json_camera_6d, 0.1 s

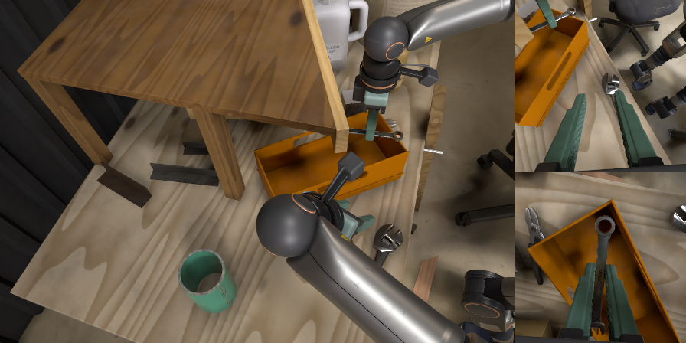R 233 -84 808, 13 55 83, -26 82 -50, 12. L 154 66 616, 53 3 85, 74 47 -48, 34. Camera 797, -12 -55 -83
{"right": {"position": [0.233, -0.084, 0.808], "rotation": [0.957, 0.145, -0.250, -0.257, 0.825, -0.504], "gripper": 0.012}, "left": {"position": [0.154, 0.066, 0.616], "rotation": [0.414, -0.882, -0.224, 0.739, 0.469, -0.484], "gripper": 0.034}}

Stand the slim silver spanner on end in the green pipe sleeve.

{"right": {"position": [0.234, -0.081, 0.798], "rotation": [0.956, 0.175, -0.237, -0.276, 0.813, -0.512], "gripper": 0.000}, "left": {"position": [0.150, 0.068, 0.620], "rotation": [0.315, -0.917, -0.245, 0.771, 0.398, -0.498], "gripper": 0.030}}
